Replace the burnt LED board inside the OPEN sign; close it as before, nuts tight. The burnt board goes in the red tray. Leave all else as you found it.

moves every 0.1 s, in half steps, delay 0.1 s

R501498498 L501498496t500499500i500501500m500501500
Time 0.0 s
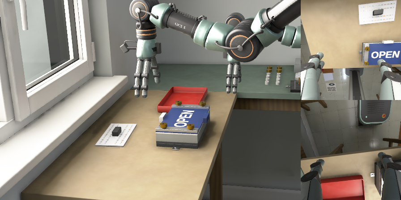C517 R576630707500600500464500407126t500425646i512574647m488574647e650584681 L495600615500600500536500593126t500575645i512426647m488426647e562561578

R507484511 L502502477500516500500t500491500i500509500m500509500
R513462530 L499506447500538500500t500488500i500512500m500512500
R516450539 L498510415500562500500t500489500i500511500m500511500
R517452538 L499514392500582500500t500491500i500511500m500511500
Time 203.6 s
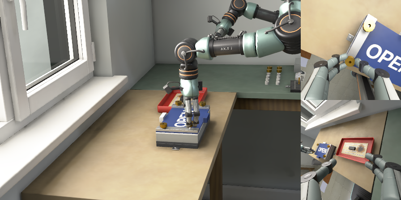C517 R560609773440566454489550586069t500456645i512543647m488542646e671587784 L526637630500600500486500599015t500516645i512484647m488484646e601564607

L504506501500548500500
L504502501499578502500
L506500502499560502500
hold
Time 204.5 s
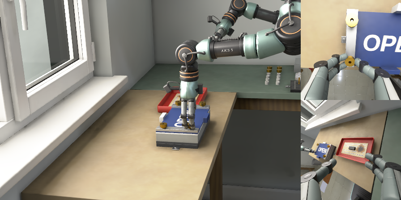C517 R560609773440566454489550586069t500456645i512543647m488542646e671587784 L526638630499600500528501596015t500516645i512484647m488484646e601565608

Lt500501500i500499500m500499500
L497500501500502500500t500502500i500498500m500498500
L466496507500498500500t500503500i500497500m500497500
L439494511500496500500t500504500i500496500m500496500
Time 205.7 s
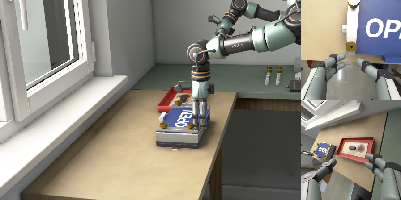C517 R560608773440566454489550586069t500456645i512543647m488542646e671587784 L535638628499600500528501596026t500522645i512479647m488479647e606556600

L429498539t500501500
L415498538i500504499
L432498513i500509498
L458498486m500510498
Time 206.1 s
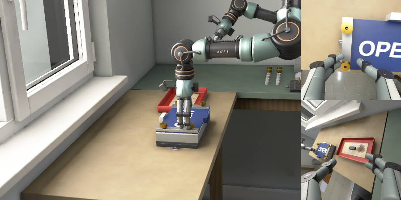C517 R560609773440566455489550586069t500456645i512543647m488542646e671587784 L521638635500600500527500596031t500522645i512477647m488472648e599570614

L493498464i500501500
L523496457m500501500
L559498457
L583498467
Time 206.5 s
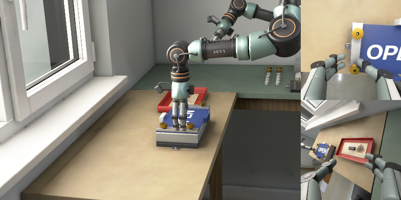C517 R560609774440566454489550586069t500456645i512543647m488542646e671587784 L520638628500600500528500596027t500523645i512479647m488479646e596567612

L589500493
L562498523t500490498
L512498540t500497500
L462498542t500499500
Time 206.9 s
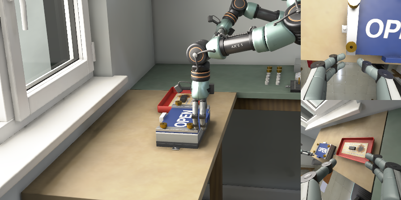C517 R560609773440566454489550586069t500456645i512543647m488542646e671587784 L535638628499600500528501596027t500523645i512479647m488478647e606556600

L429498539
L415498538i500504499
L432498513i500509498
L458498486i500503499m500510498
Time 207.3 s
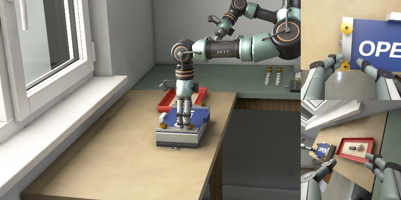C517 R560609773440566455489550586069t500456645i512543647m488542646e671587784 L521638635500600500527500596031t500522645i512477647m488472648e599570614

L493498464m500505499
L523496457m500502500
L559498457
L583498467
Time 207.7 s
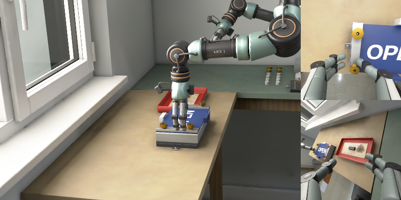C517 R560609774440566454489550586069t500456645i512543647m488542646e671587784 L520638627500600500528500596026t500522645i512479646m488479647e596567612

L589500493
L564498522t500490498
L512500540t500497499
L460498541m500499500
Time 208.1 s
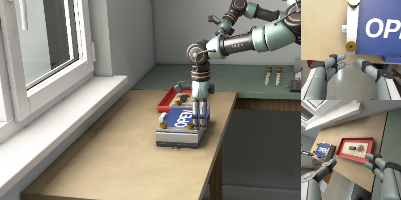C517 R560609773440566454489550586069t500456645i512543647m488543646e671587784 L535638628499600500528501596026t500522645i512479646m488479647e606556600

L429498539
L415496538
L434498513i500509498
L457498485i500503500m500510498
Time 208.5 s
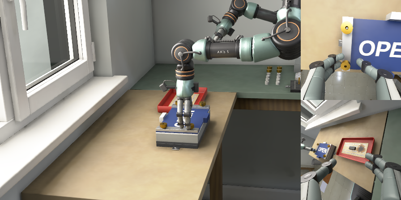C517 R560609773440566455489550586069t500456645i512543647m488542646e671587784 L521638635500600500527500596031t500522645i512477647m488471648e599570614

L492498463
L523496457m500502499
L561498458
L583498467
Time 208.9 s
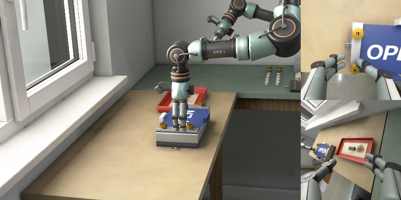C517 R560609774440566454489550586069t500456645i512543647m488542646e671587784 L521638627499600500528500596026t500522645i512479647m488479646e596567612

L587500492
L567498521t500491499
L536498525t500497500
L511498512501500498500
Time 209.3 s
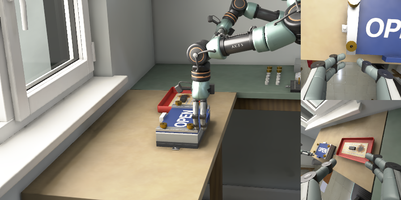C517 R560609773440566454489550586069t500456645i512543647m488542646e671587784 L536638628499600500528500596026t500522645i512479647m488479646e606556600

Lt500501500
Lt500501500
hold
hold
